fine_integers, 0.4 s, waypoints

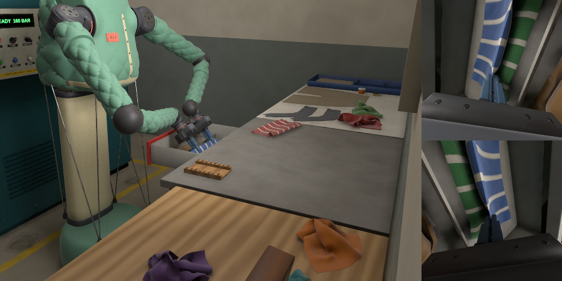R 508 139 711, 68 4 -73, 73 4 68, 3. L 498 296 711, 68 -5 -73, -73 -4 -68, 3. Base. Camera 1506 -1450 1393, -48 82 -32, 86 51 2
50753,13941,71086,17374,18390,7305,306,49815,29649,71101,-18260,17821,-7691,295,0,0,0

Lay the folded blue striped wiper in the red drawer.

49584,13849,69966,17387,18407,7276,177,48655,29534,69963,-18201,17800,-7679,240,0,2,3
